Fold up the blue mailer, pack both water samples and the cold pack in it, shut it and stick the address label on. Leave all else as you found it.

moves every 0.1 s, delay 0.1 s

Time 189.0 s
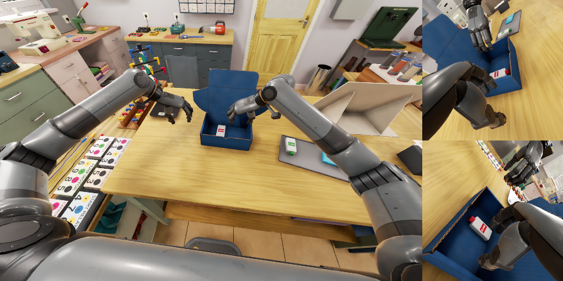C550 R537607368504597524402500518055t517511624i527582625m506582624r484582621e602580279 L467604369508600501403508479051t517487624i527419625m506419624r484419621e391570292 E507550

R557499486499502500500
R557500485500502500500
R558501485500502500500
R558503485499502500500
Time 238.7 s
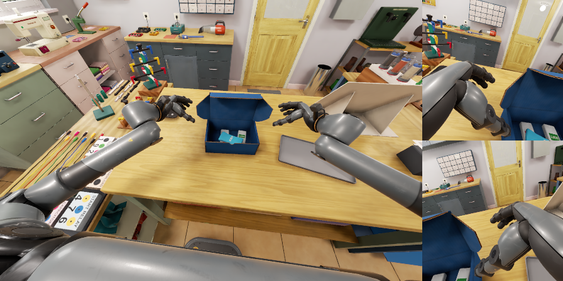C550 R570593363434565538541488590088t517495624i528599625m506599625r483599621e626558239 L477593370572566518514512402088t517506624i528402625m506402625r483401621e383581272 E507550

R509496499501483491500e500448511 L491496500503515509500e490474504
R508496500502486493500e497461510 L494497500504513507500e491465505
R507496501502488494500e497475508 L495497501504512506500e492463506
R504498500502488493500 L494496502504510506500e495471505
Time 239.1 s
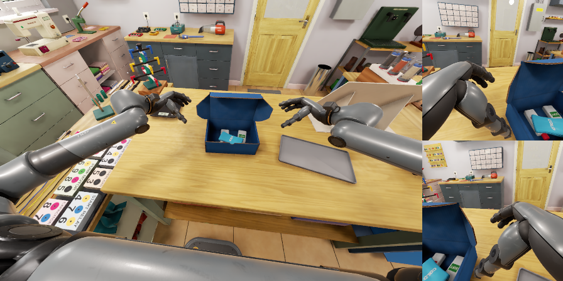C550 R574592363435572525517482597088t517494624i528599625m506599625r483599621e626542243 L473592370566574507490519402088t517506624i528401624m506401624r483401621e379566274 E507550

R501498500503486492500 L497497501506512506500
R499495502507481492500e500517509 L500495503511515506500
R497493504511478492500e500526509 L503493505515517504500
R494493506516478494500e499531510 L507493507518518502500
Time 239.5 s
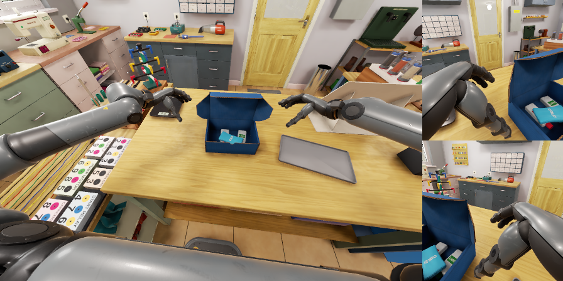C550 R575590364440578517492473596088t517494624i528599625m506599625r483599621e626547247 L472589371561579505469529410088t517506624i528401624m506401624r483401621e379559277 E507550

R492492508519480495500e497534511 L509493508520517500500
R491493509521482497500e495535511 L510493508520516499500
R490493510521483498500 L510493508520516498500
R490492511522483498500 L510492508521516498500
